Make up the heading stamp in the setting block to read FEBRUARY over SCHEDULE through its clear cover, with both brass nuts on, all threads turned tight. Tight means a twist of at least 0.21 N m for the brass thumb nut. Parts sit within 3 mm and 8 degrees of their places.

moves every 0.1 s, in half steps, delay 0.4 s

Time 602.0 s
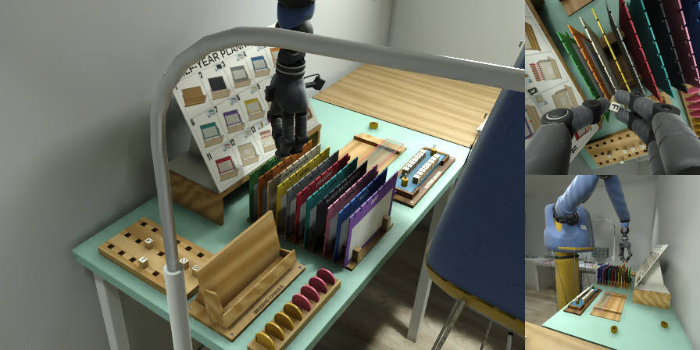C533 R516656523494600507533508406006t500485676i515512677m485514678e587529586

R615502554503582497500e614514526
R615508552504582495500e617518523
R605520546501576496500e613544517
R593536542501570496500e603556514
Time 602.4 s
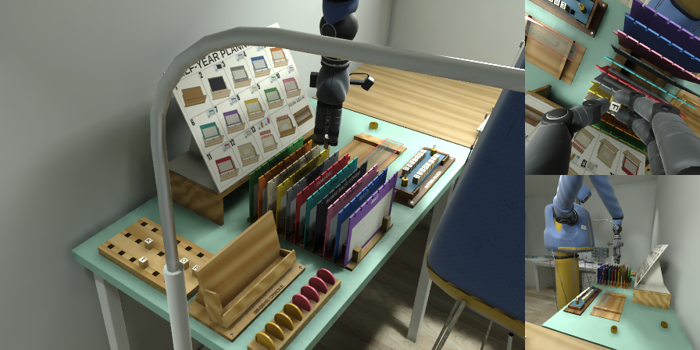C533 R542656535499600509472509404006t500485676i515512677m485514678e610528593

R588550540502570494500
R584562539502574494500
R581574535501576496500
R571576532501570496500e579552499
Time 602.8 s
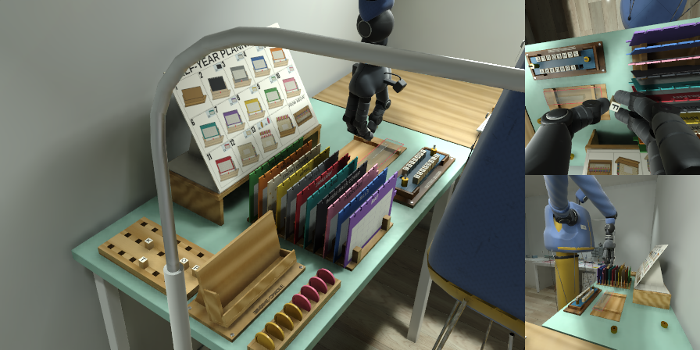C533 R566659546506599509423510437006t500485676i515512677m485514678e636533599

R557570525503562497500e558542498
R539564516503552499500e544538497
R524554509501540498500e535536498
R509538503500528500500e516528497
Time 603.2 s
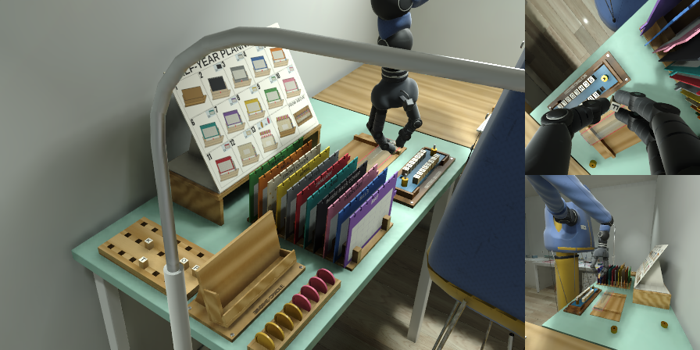C533 R585675556512599503401513489006t500485676i515512677m485514678e657546600

R503522499502518501500m500495498
R501508498502508501500
hold
hold
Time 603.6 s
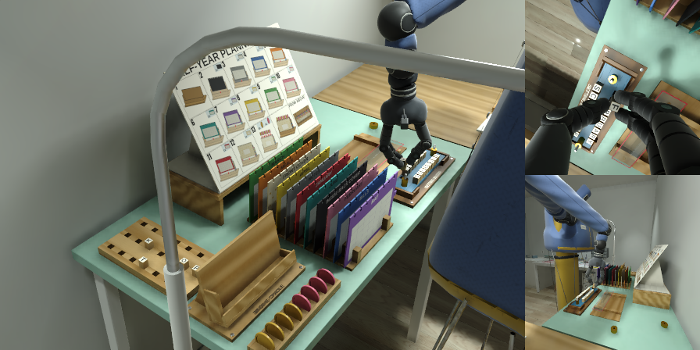C533 R592690559515599498405515527006t500485676i515512677m485514678e666555600

hold
hold
hold
R498496495
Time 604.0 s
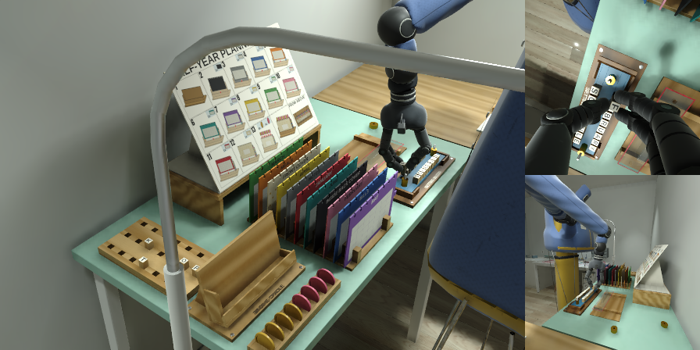C533 R593691560515599498406514531006t500485676i515512677m485514678e666556600

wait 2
R499504496
R499510496
R501510498
R501506498
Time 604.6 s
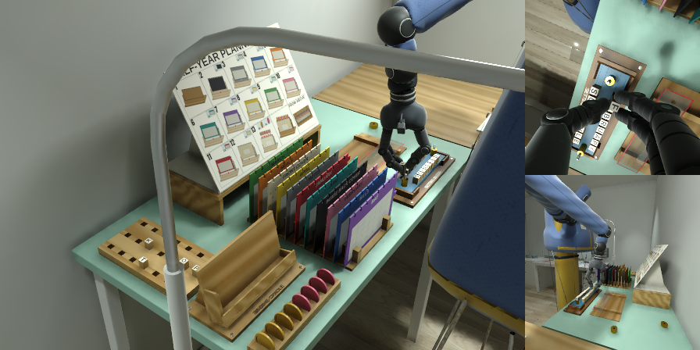C533 R592691559514599498406514531006t500485676i515512677m485514678e666556600

R501506496
R501506496
R501504498
R499504497
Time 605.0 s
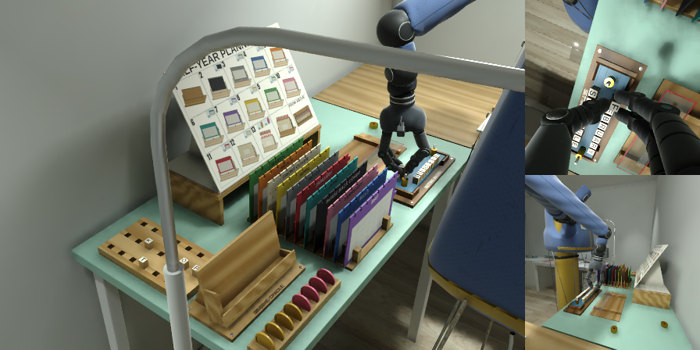C533 R592693559514599498406514531006t500485676i515512677m485514678e665557600

hold
hold
hold
Rt500501500m500498499
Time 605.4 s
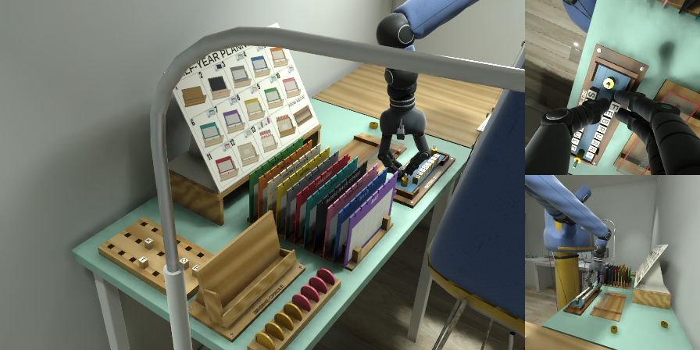C533 R592695559514599498406514531006t500485676i515512677m485514678e664558600

R501498498t500501500m500499500
Rt500498500i500502500m500502500
Rt500497500i500503500m500503500
Rt500497500i500504500m500503500
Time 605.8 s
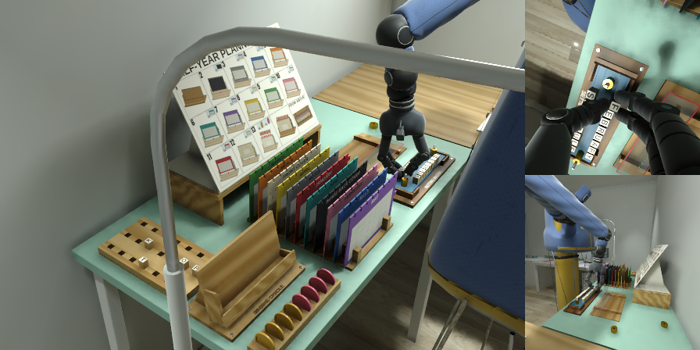C533 R592696559514599498406514531006t500485676i515512677m485514678e664558600

hold
Ri500504500m500502500
Rt500499500i500503501
R501490496t500497500i500504501m500503500
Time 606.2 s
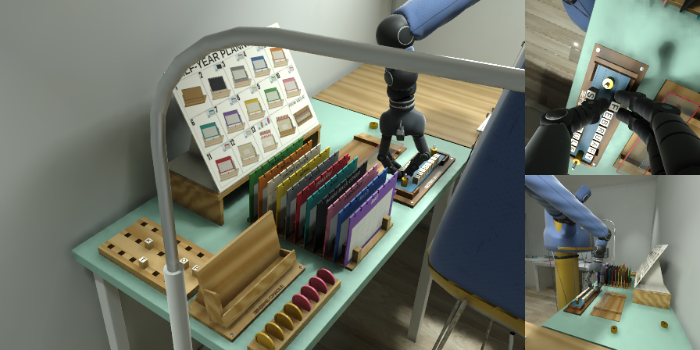C533 R592696559514599498406514531009t500483676i515513677m485516678e665558600

R501476496i500503501m500502500
R495468507499504502500t500494500i500507500m500506500
R489468526501510504500
R481474546502516507500e532488493
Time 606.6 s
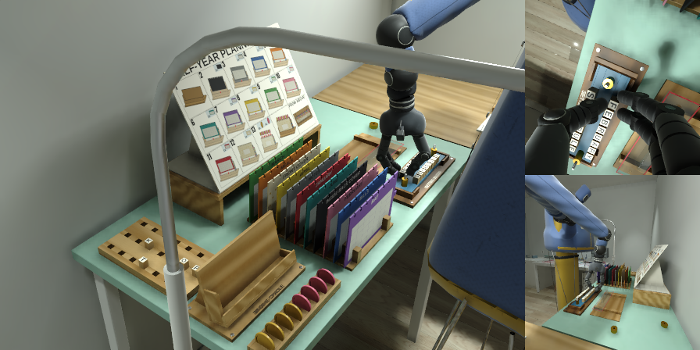C533 R592696559514599498406514531015t500481676i515517678m485519678e665558600

R473484565503522510500e539492493
R469488569502526511500e537496492
R472490566502524511500
R475490557505520510500
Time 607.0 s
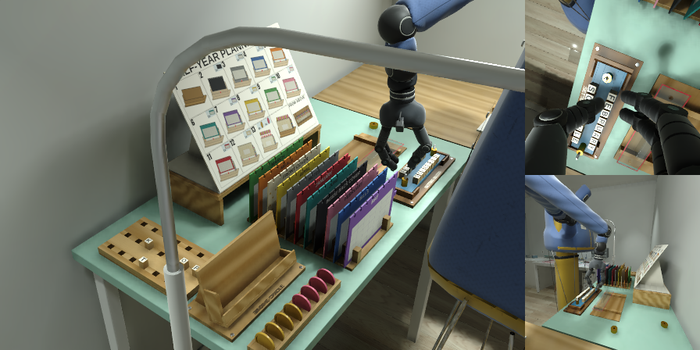C533 R591690562512599498407512534025t500476676i515523678m485523678e669556599

R481494546504518508500
R486494533504514506500
R490494522502508505500
R493494512503504503500
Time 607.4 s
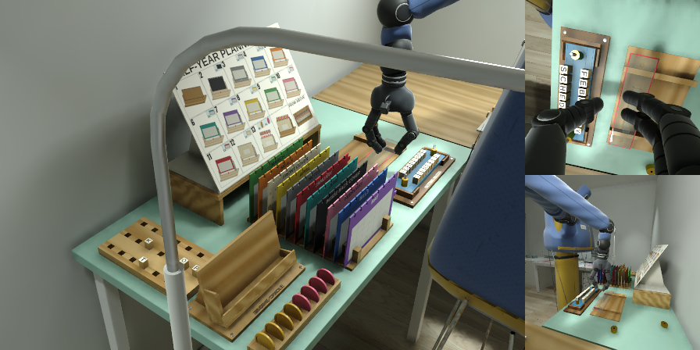C533 R585688577504600498414505550028t500474676i515525678m485525678e675554598

R497496503502502501500
hold
hold
R501512496
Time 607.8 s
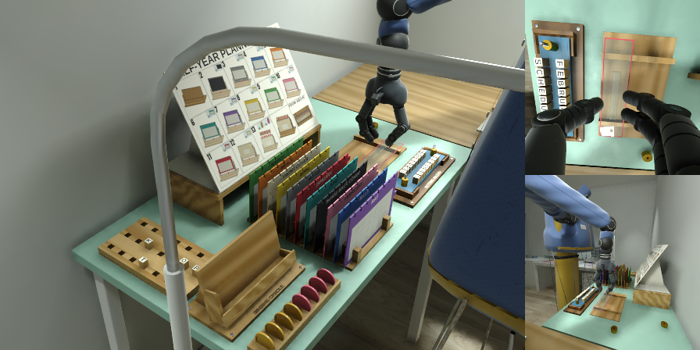C533 R581687586500600499420500559028t500474676i515525678m485525678e678555597

R501526496
R499532496e495512502
R499534496502502501500e490510503
R501530496
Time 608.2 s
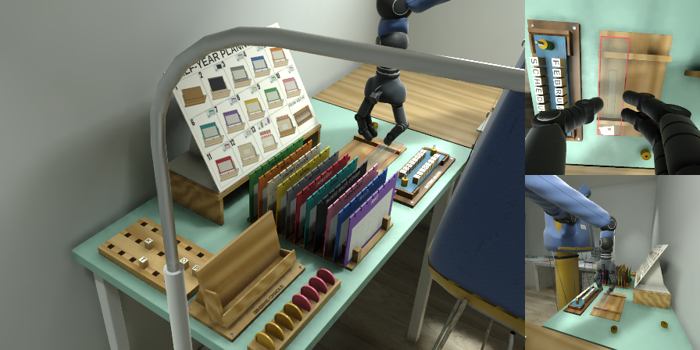C533 R581687587499600500420500560028t500474676i515525678m485525678e678556597

R501520496t500504500i500496500m500496500
R501510496m500495500
R501502498t500504500i500496500m500495500
Rt500504500i500496500m500495500
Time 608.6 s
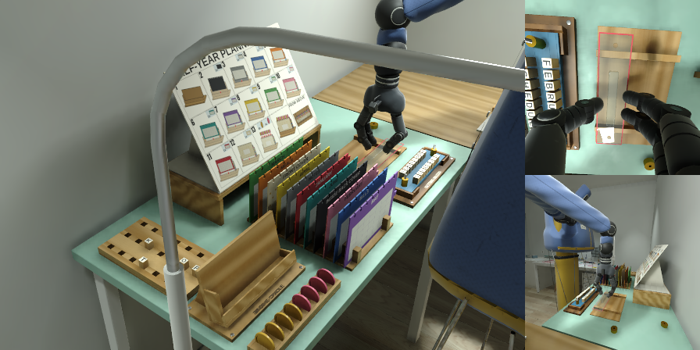C533 R581694586500600500420500561028t500474676i515525678m485525678e676557598

R499498496t500504500i500496500m500495500
Rt500504500i500496500m500495500
R501494498t500504500i500496500m500495500
R501480498t500499500i500496500m500500499
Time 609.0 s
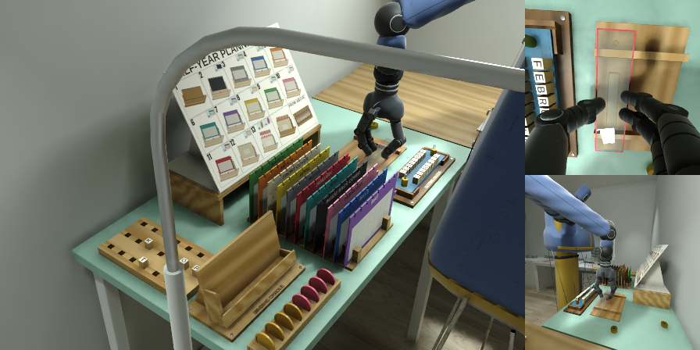C533 R581698586500600500421499561021t500478676i515521678m485521678e675559598

R499468496500496500500t500501499i500499499m500498499
R496470492500478500500t500509496i500494497m500493497
R495476490500458500500t500518493i500490496m500487496
R492476487500440500500t500522490i500485494m500483493e496486501
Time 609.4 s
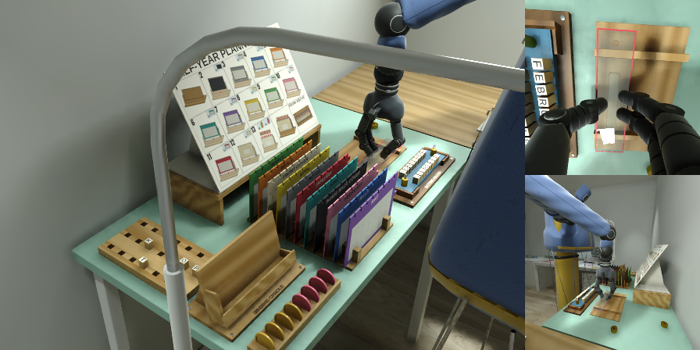C533 R581698586499600500421499561014t500481677i515518678m485517679e675559598

R489474483500426500500e487482502
R488476481500420500500t500519491e487486502
R486478480500418500500e484484503
R487482476500418500500e489498502
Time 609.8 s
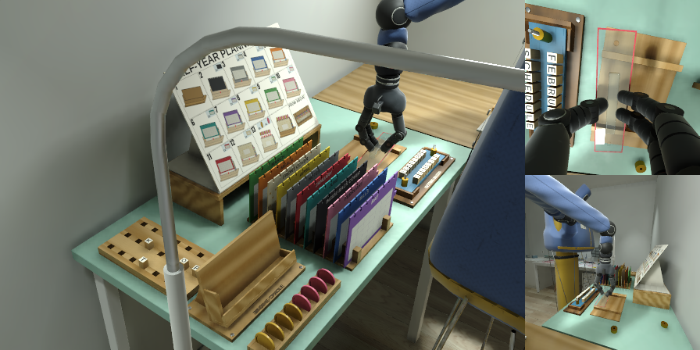C533 R580692585499600500411499546011t500482676i515516677m485516678e676557598

R484484473500420500500e489514502
R484488473500418500500
R484486475500418500500
R482486472500418500500
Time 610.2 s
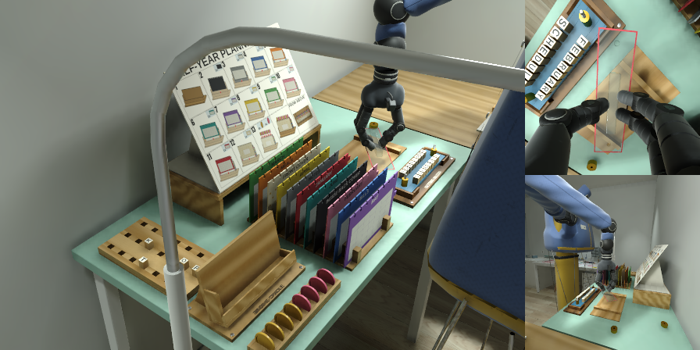C533 R578688582499600500401499488010t500483676i515516677m485516678e673553598

R483488471500420500500e475488504
R484488473500420500500e473484503
R484488475500420500500e480490503
R485488476500428500500e484494503
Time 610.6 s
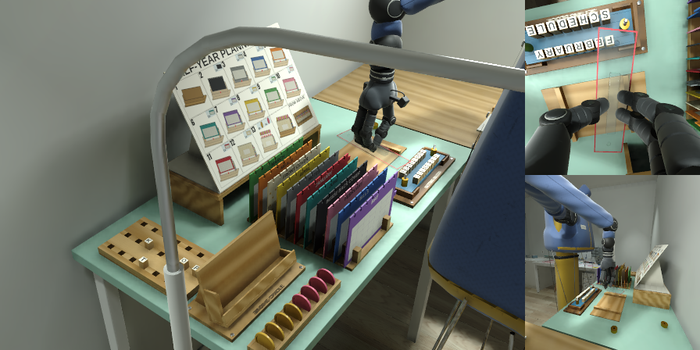C533 R574685577499600500428499431010t500483676i515516677m485516678e670554599

R487490476499436502500e485492501
R490492481499446502500
R491492484502458501500
R494492487502470501500
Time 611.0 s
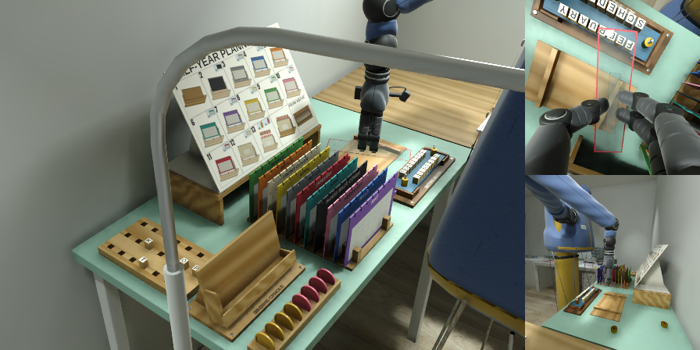C533 R570683570500600500489500401010t500483676i515516677m485516678e662550600

R495494492500480500500
hold
R499496496500498500500
hold
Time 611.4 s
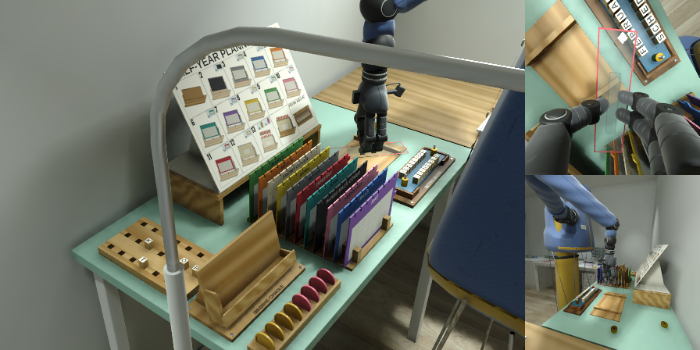C533 R568682567499600500525500403010t500483676i515516677m485516678e659549600

hold
B500500499
B500500490
B500500473
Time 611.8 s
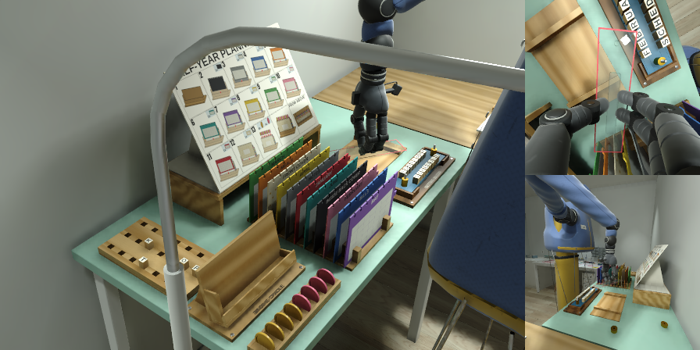C533 R567681566499600500534500406010t500483676i515516677m485516678e658549600

B500500457
B500500446
B500500442
R499496497 B500500443
B500500452
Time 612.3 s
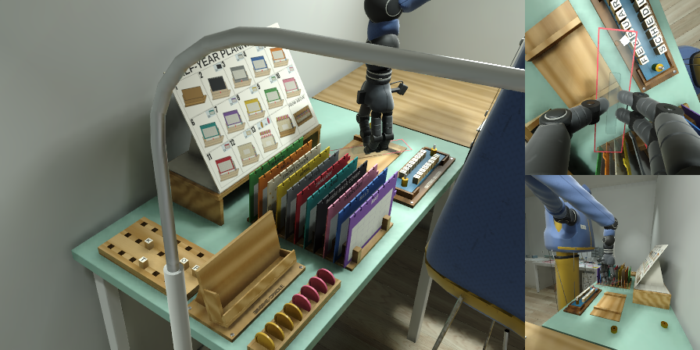C533 R573682568500600500530500405010t500483676i515516677m485516678e666549599

B500500467
B500500484
hold
hold
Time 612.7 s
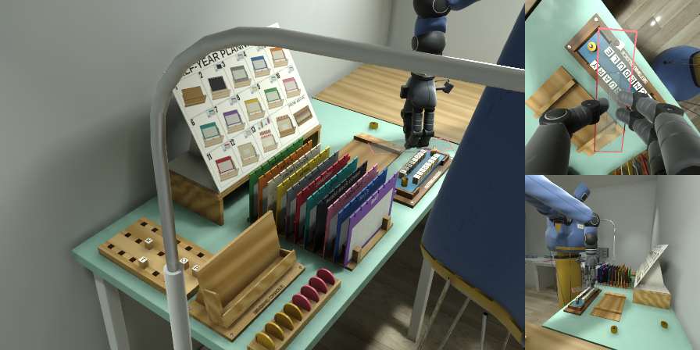C533 R603681574499600500513500401010t500483676i515516677m485516678e699549587

hold
hold
R498498495500488500500
R493500491500472500500
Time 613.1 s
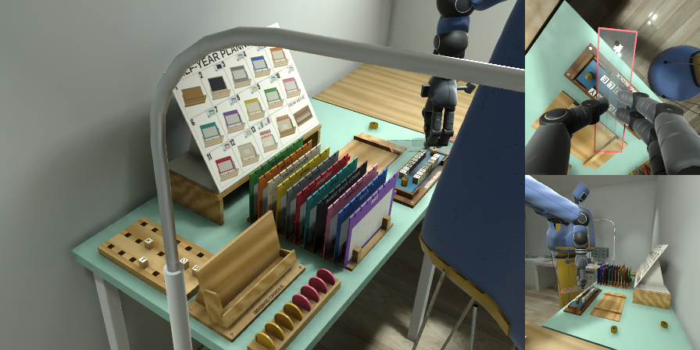C533 R612681574499600500507500400010t500483676i515516677m485516678e709549582

R488502487500454500500
R484504486502440501500e481500506
R482506485502436501500e478498507
R485506484500436500500t500518492i500484493m500483493e483500507
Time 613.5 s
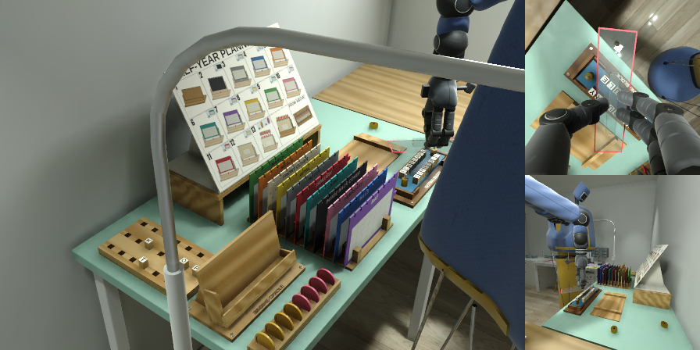C533 R612682574499600500511500401010t500483676i515516677m485516678e709549582

R488504485500444500500e490498505
R490502488500456500500e497514503
R491500490500470500500e508524501
R494500494500480500500e511522500
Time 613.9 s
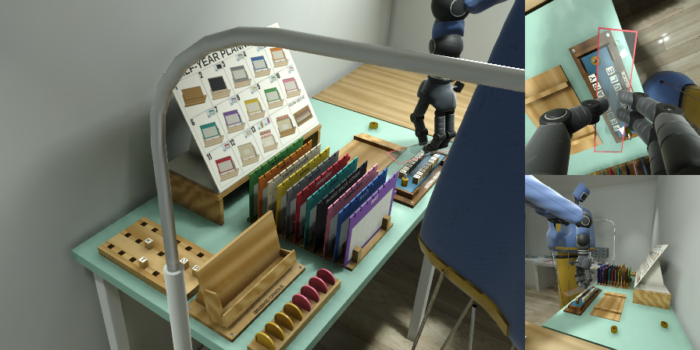C533 R609683572499600500550501414010t500483676i515516677m485516678e704548584

R498498495502490501500e511516498
hold
R499496497500500500500
hold
